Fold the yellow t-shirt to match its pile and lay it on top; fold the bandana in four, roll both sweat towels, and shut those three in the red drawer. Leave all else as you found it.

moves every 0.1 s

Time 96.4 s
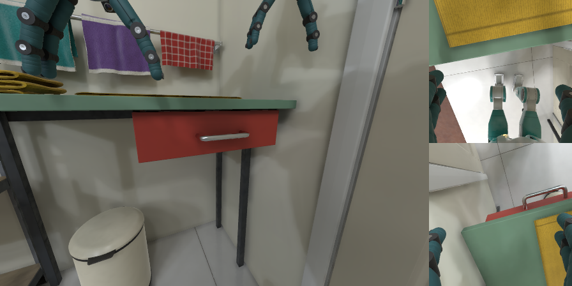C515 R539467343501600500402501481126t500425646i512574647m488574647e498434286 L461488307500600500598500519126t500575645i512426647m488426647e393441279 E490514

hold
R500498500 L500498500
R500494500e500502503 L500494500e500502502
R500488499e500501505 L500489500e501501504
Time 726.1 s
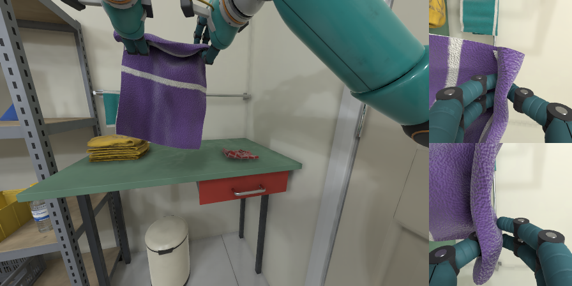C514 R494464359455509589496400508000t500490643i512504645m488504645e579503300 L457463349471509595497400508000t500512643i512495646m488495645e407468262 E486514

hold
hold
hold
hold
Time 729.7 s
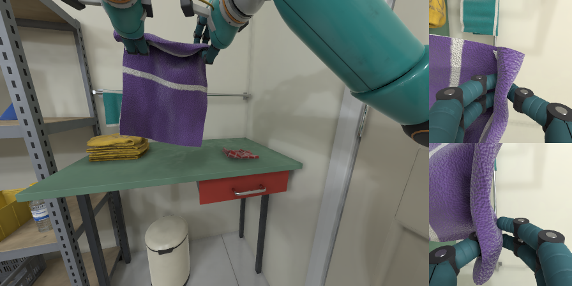C515 R493464359454509589496400508000t500490643i512504645m488504645e579503299 L457463349471509595497400508000t500512643i512495646m488495645e407468261 E486514

hold
hold
hold
hold
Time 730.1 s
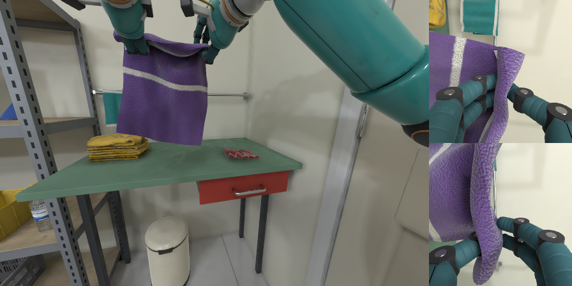C515 R493464359454509589496400508000t500490643i512504645m488504645e579503299 L457463349471509595497400508000t500512643i512495646m488495645e407468261 E486514

hold
hold
hold
hold
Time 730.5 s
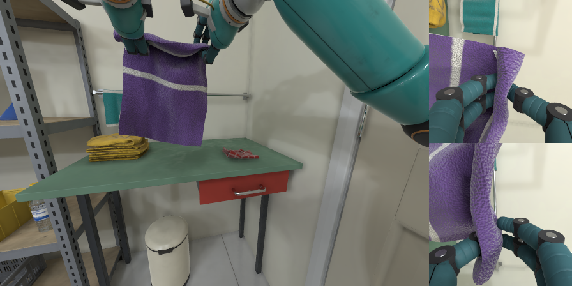C515 R493464359454509589496400508000t500490643i512504645m488504645e579503299 L457463349471509595497400508000t500512643i512495646m488495645e407468261 E486514

hold
hold
hold
hold
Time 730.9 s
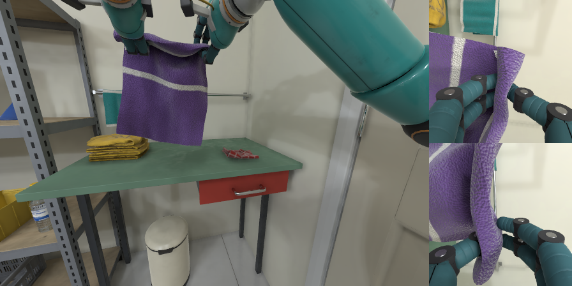C515 R493464359454509589496400508000t500490643i512504645m488504645e579503299 L457463349471509595497400508000t500512643i512495646m488495645e407468261 E486514

hold
hold
hold
hold
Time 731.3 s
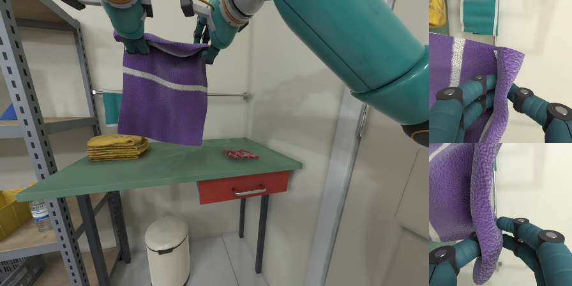C515 R493464359454509589496400508000t500490643i512504645m488504645e579503299 L457463349471509595497400508000t500512643i512495646m488495645e407468261 E486514

hold
hold
hold
hold
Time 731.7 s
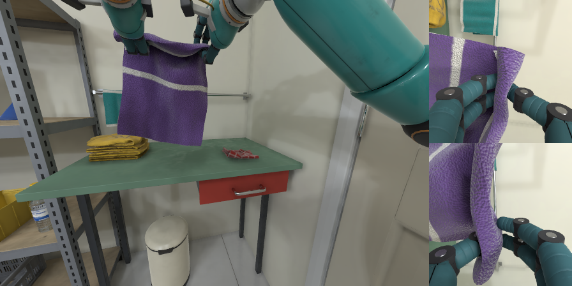C515 R493464359454509589496400508000t500490643i512504645m488504645e579503299 L457463349471509595497400508000t500512643i512495646m488495645e407468261 E486514

hold
hold
hold
hold
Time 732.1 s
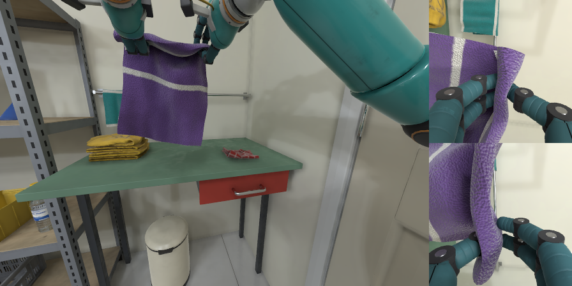C515 R493464359454509589496400508000t500490643i512504645m488504645e579503299 L457463349471509595497400508000t500512643i512495646m488495645e407468261 E486514

hold
hold
hold
hold
R501507499 L501509499
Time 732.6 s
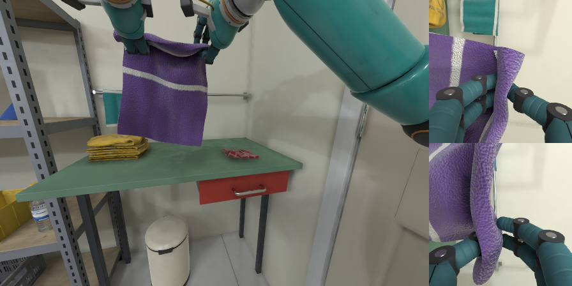C515 R493464359454509589496400508000t500490643i512504645m488504645e579503299 L457463349471509595497400508000t500512643i512495646m488495645e407468261 E486514

R501514499499500500500 L501519499499500500500
R501518499 L502524499
R502517499499500499500 L502522498499500500500
R502518499499500499500 L502522498498500499500
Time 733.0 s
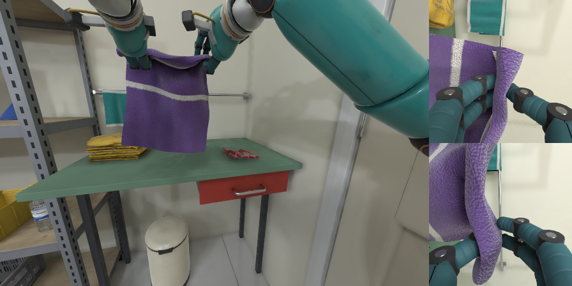C515 R494471358454510588495401509000t500490643i512504645m488504645e581508297 L457472348471510595497401510000t500512643i512495646m488495645e407473261 E486514

R502518499499500499500 L501522499
R501518499498500499500 L501523500499500500500
R501518500 L501523500498500500500
R501519500499500500500 L501522500
